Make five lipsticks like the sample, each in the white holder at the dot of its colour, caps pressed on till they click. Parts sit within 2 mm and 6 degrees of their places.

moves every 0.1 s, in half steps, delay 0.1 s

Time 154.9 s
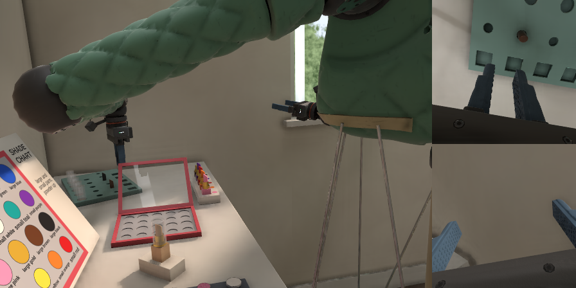C512 R560533617421483558560499580110e697467621 L413569531501600500451501587023e426504406

L476520497
L492506497
hold
L500496498
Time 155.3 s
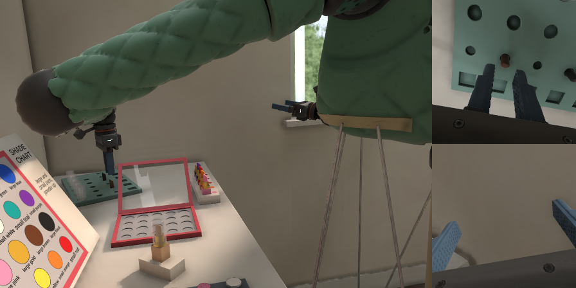C512 R560533617421483558559499580110e697466621 L406573531501600500450500586023e426505407

hold
hold
hold
L500498500
hold
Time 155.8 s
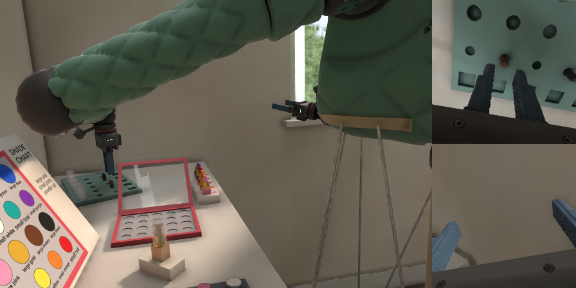C512 R560533617421483558559499580110e697467621 L406573531500600500450500586023e426505407

hold
hold
L502520498e502506514
L502544498e506516517
L500546498e508520517
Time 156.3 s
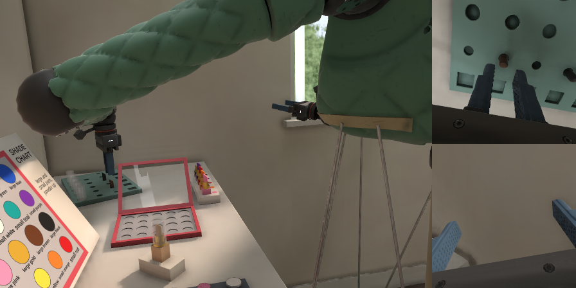C512 R560533616421483558559499580110e697467621 L406575532500600500450500586023e426505407

L500536496
L500518496
hold
hold
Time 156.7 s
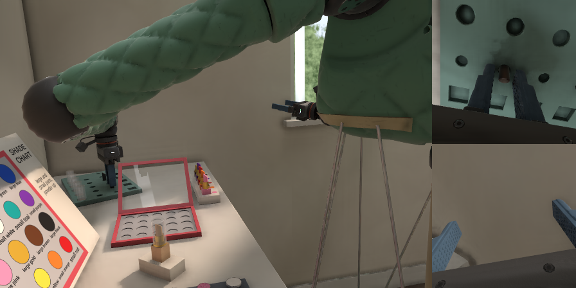C512 R560533617421483558560499580110e697467621 L406584532500600500450500586023e427508408

L500498498500500500485
L500498498
hold
hold
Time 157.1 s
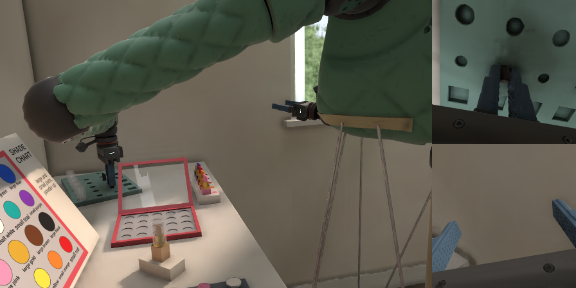C512 R560533617421483558559499580110e697467621 L406584532500600500450500586011e427508409

hold
hold
L500484496
L500470496
L500452498
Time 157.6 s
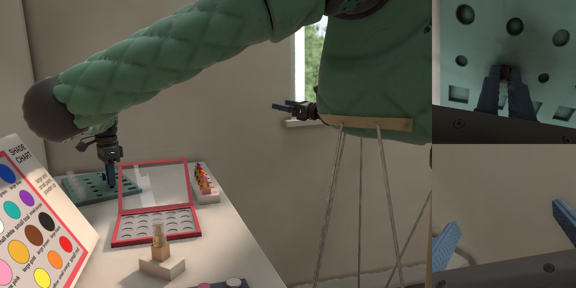C512 R560533617421483558559499580110e697467621 L406583532500600500450500586011e427508408

L500440498
L500442498
L500456498
L500478498
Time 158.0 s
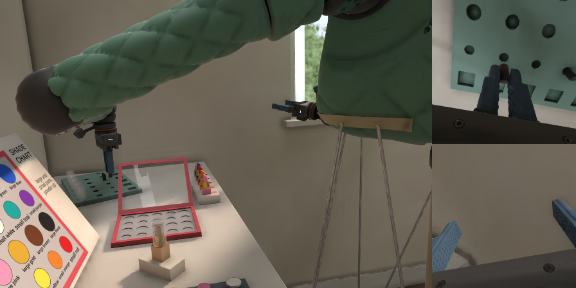C512 R560533617421483558559499580110e697467621 L406572532500600500450500586011e426504407

hold
hold
L522494501500506500500e499496512
L546490506500512500500
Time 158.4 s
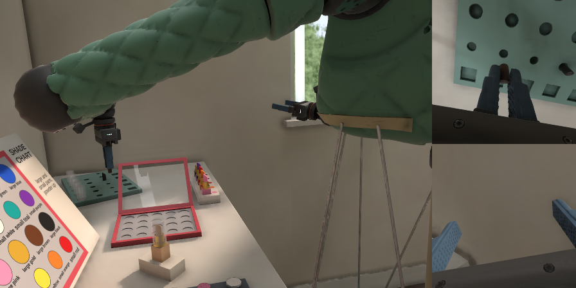C512 R560533617421483558559499580110e697467621 L406569532500600500450500586011e425503407

L571486511500512500500
L589484513500512500500
L597482514500514500500
L597484516500514498500e503508527
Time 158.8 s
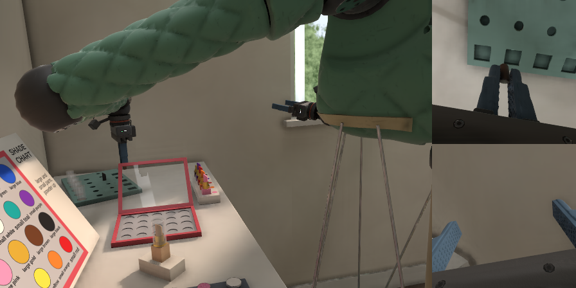C512 R560533617421483558560499580110e698467621 L420567534500600500458500591011e426504408

L597486516500512498500e502506531
L597484514500512500500
L599482514500512500500
L601482516500514500500
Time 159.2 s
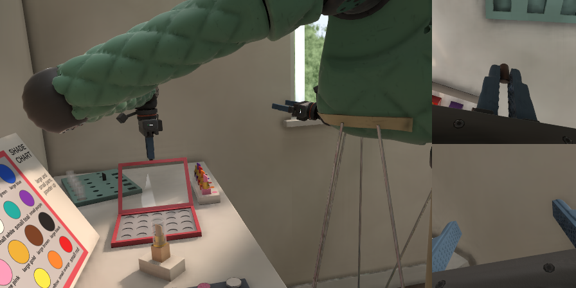C512 R560533617421483558560499580110e698467621 L441564538500600500467500594011e426505413

L599484516500514498500
L599486514500512498500e508510549
L593492513500512500500
L583498512500512500500
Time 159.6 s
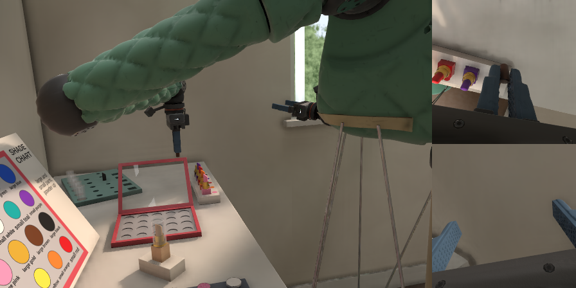C512 R560533617421483558560499580110e698467621 L464561542500600500476500597011e428507421

L558512507500508498500
L528522503
L508514499
hold
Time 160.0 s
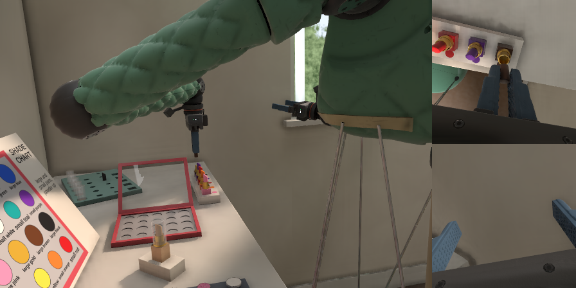C512 R560533617421483558559499580110e698467621 L476564545500600500482500598011e430511427

hold
L502498498
hold
hold
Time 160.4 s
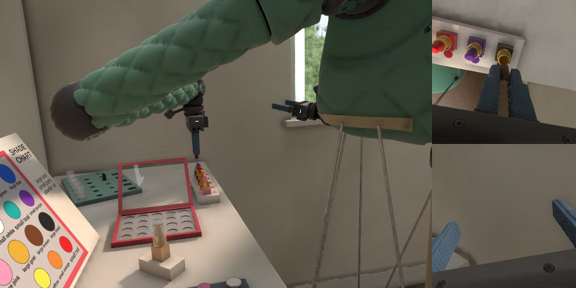C512 R560533616421483558560499580110e698467621 L477564545501600500482500598011e430512427

L500508498
L500520498
L500522498
L500522496
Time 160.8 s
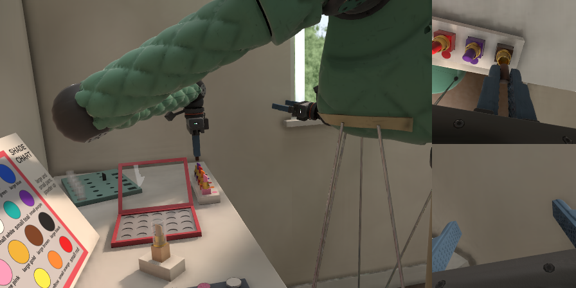C512 R560533617421483558560499580110e698467621 L477566545501600500482500598011e431513427

L500520496
L500516498e503504508
L500516498e503502508
L500516498
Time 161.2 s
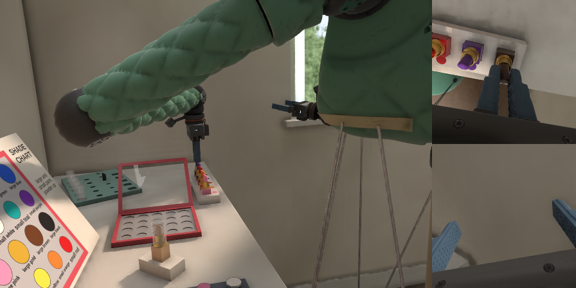C512 R560533617421483558560499580110e698467621 L477571545500600500482500598011e431515427

L500510498
hold
hold
L500500496500500500514
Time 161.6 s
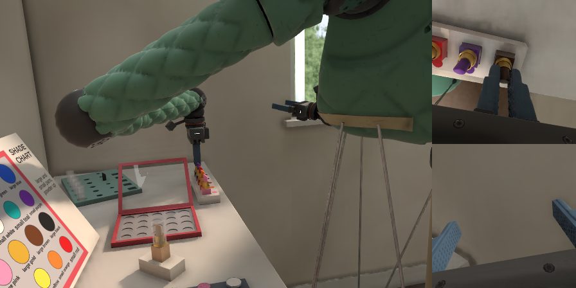C512 R560533616421483558559499580110e698467621 L477574545500600500482500598011e432515427

L500500496500500500512
hold
L500498498
hold
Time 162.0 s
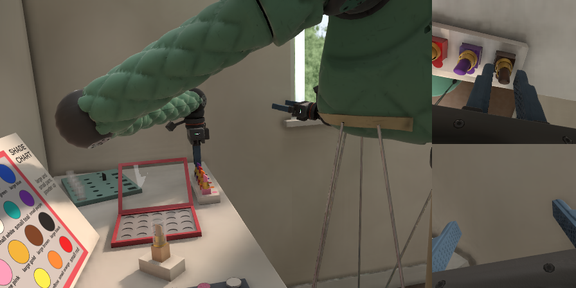C512 R560533617421483558560499580110e698467621 L477574545500600500482501598025e432515427

L500482498
L500464498500500500510
L495442495
L487424494
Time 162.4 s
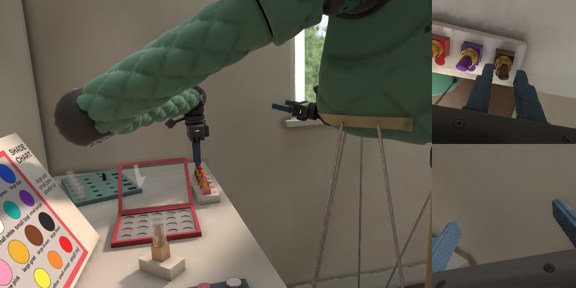C512 R560533617421483558559499580110e698467621 L477571545500600500482501598023e431514427

L457428489e481460492
L426452483e479460475
L406478479e484472464
L398496478e488480462
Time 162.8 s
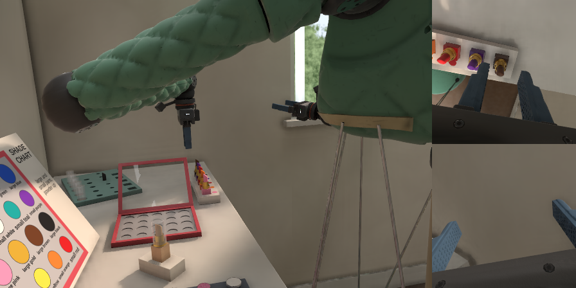C512 R560533617421483558559499580110e698467621 L467557543500600499482501598035e427506423

L400508476e492486463
L400512474e494488465
L401514468
L402514464
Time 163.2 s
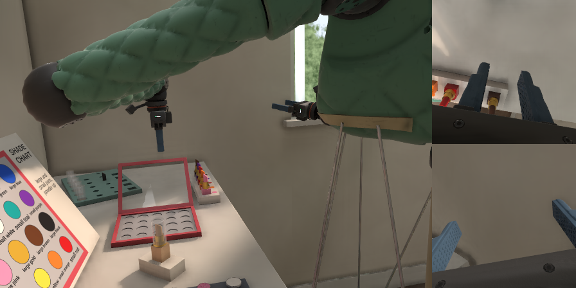C512 R560533616421483558559499580110e698467621 L445558538501600500482501598035e425502413

L406514458
L407512455
L409512451e498490464
L410514445e498488464
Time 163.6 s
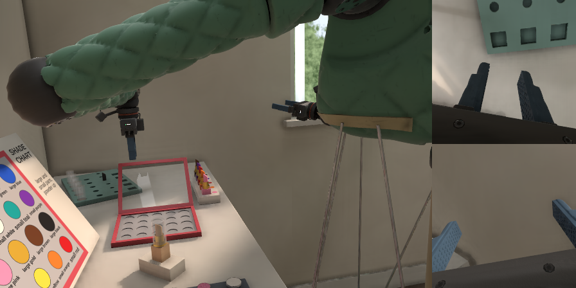C512 R560533616421483558559499580110e698467621 L423562530501600499483501598035e424500403

L414514441e500490464
L417514440e500490468
L417516440
L424520445
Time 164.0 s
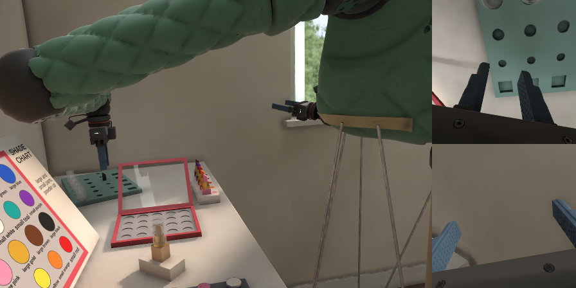C512 R560533616421483558559499580110e697467621 L404566517501600499482501598035e424497393

L443522457
L461524469
L482514484
L495504493
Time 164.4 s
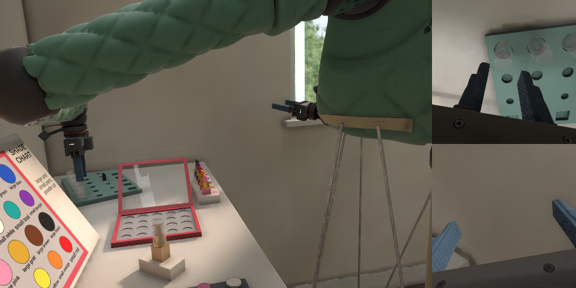C512 R560533616421483558559499580110e697466621 L391571508501600500482501598035e425497388

hold
hold
L502516498
L502532498
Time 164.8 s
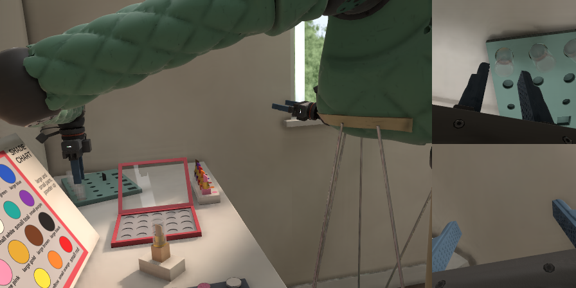C512 R560533617421483558559499580110e697466621 L390572507500600500482501598035e425498387

L500534498
L498524498
L500512498
L502502496
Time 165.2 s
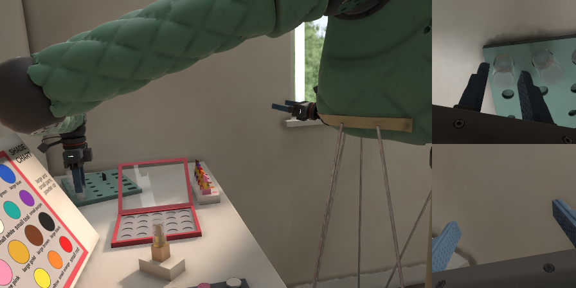C512 R560533617421483558559499580110e697467621 L390579507501600499482501598035e426501388

hold
L500498498502500500481
hold
hold
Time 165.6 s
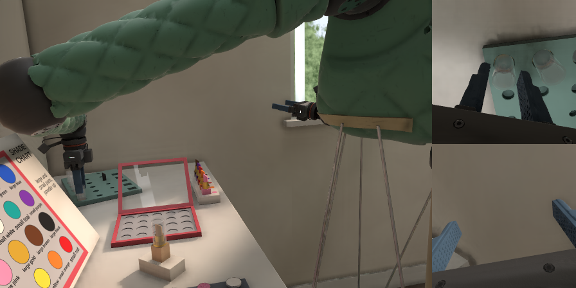C512 R560533616421483558559499580110e697466621 L390579507500600500482500598025e426501388

hold
L500490496e497496510
L500478496e495490509
L500462498e493484507
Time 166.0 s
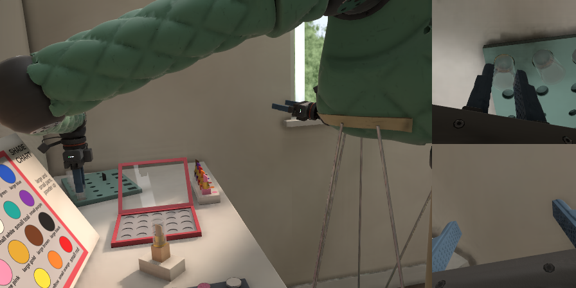C512 R560533617421483558559499580110e697467621 L390578507501600500482500598025e426500388

L500442498
L500440498
L502450498
L502466498
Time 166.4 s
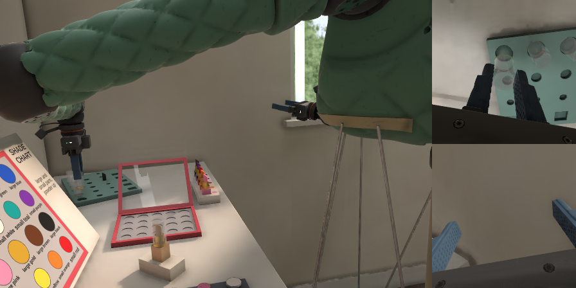C512 R560533616421483558559499580110e697466621 L390568507500600500482500598025e425496386

hold
L500496498
hold
hold
L516488484
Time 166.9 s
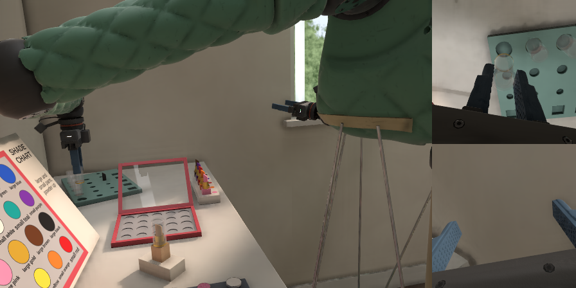C512 R560533617421483558560499580110e697467621 L390565507501600500482500598025e425494386

L536478466
L554466450
L569458442e509480445
L580456441e511480443
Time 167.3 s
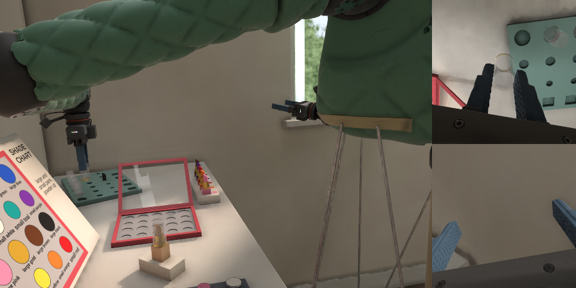C512 R560533616421483558559499580110e697466622 L399559500500600500482500598025e426493378

L587462448e510482453
L597472461e510494465
L602478476e508502481
L606486489e504508497
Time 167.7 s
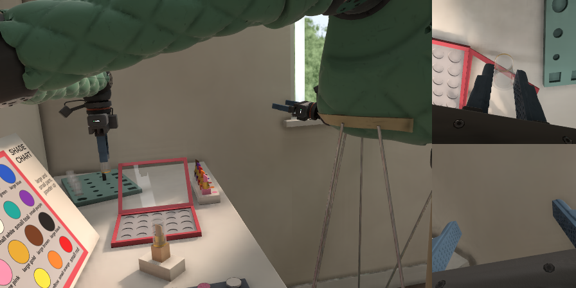C512 R560533616421483558559499580110e698467621 L419552490500600500483500598025e429489365

L607492499e501514510
L608498507e497518524
L609502513e494520534
L607504515
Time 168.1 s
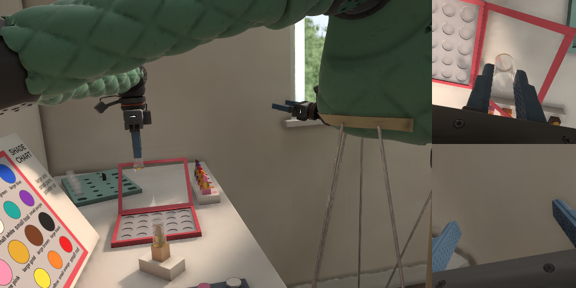C512 R560533617421483558560499580110e698467621 L443551491500600500482500598025e429490365

L605506517
L607506519
L604508521
L599512518
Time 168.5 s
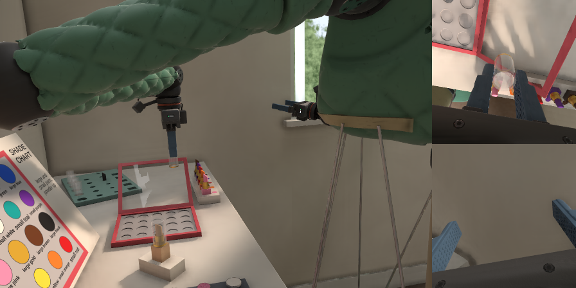C512 R560533617421483558560499580110e697467621 L466553495500600500482500598025e428497374

L595514515e500536564
L569518510
L541520507500500500500
L518512500
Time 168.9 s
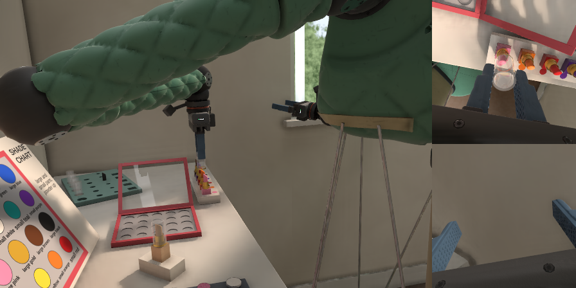C512 R560533617421483558559499580110e698467621 L484557499500600500482500598025e428505385

hold
hold
hold
L500512498
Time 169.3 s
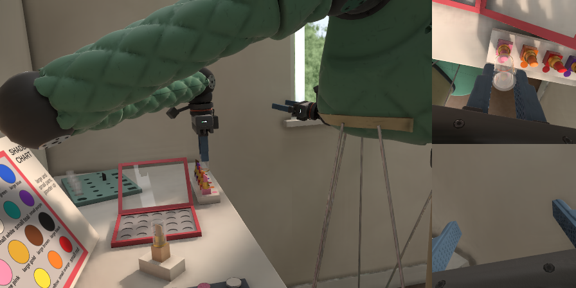C512 R560533616421483558559499580110e698467621 L485558499500600500482500598025e429507387

L500528498
L500536498
L500538496
L500530496
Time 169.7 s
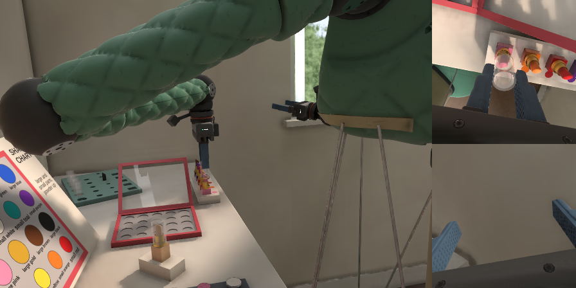C512 R560533617421483558560499580110e698467621 L485565499500600500482500598025e430509386

L500520498
L500516498
L500516498
L500514498e499502506
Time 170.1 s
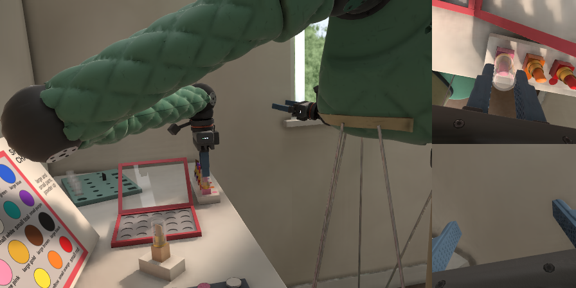C512 R560533617421483558559499580110e698467621 L485570499500600500482500598025e431512385

L500512498
hold
hold
L500498498
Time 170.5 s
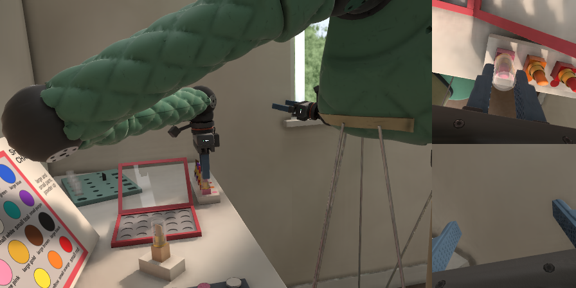C512 R560533616421483558559499580110e698467621 L485571499500600500482500598025e431512386

L500490498
L500488496
L500492496
hold
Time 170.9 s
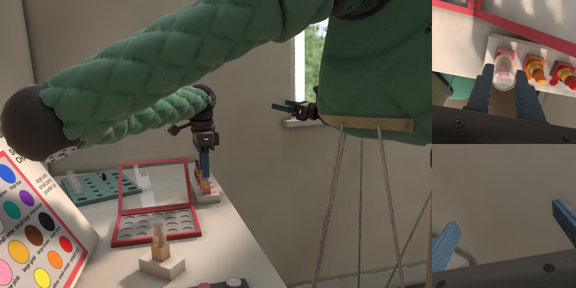C512 R560533617421483558560499580110e697467621 L485570499500600500482500598025e431511385

hold
L500502498
L500508498
hold
L500500498500500500515
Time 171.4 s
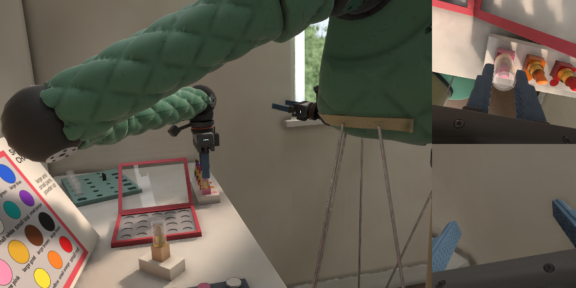C512 R560533617421483558559499580110e697467621 L485571499500600500482500598025e431512385

L500500498500500500510
hold
hold
hold
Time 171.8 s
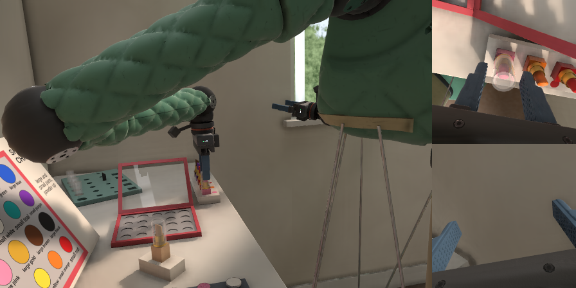C512 R560533617421483558559499580110e697467621 L485571499500600500482500598035e431512386

hold
L500494496
L500478496
L498458498
L490434501
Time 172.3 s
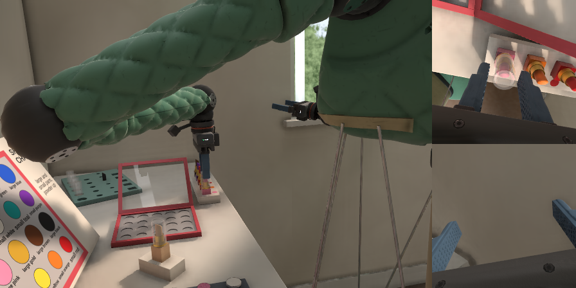C512 R560533617421483558559499580110e697467621 L485569499500600500482500598035e431511385

L473418503e481456508
L447424508e480448500
L420442512
L406460515
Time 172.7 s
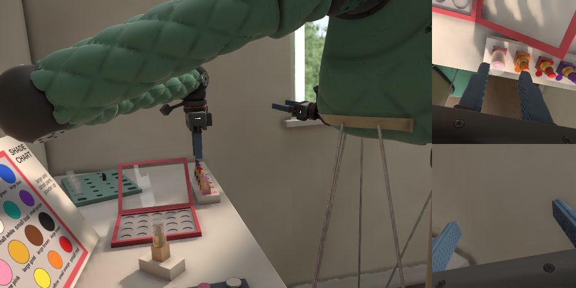C512 R560533617421483558559499580110e698467621 L478554501500600500482500598035e428503385

L401474516
L397484518
L397488518e492476503
L395494518
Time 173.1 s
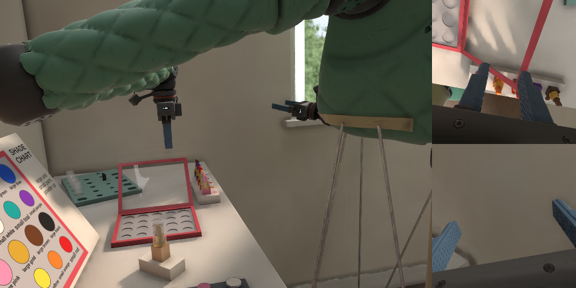C512 R560533616421483558559499580110e698467621 L456548505501600500482501598035e426496382

L395498518
L399506518
L399510518
L397516518e493494523
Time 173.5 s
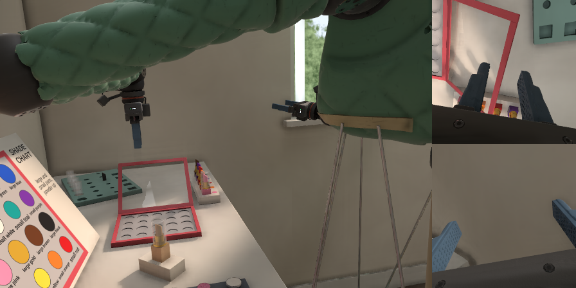C512 R560533617421483558560499580110e698467621 L433548509501600499482501598035e425493383

L401522516
L399526516
L403530517
L403536517
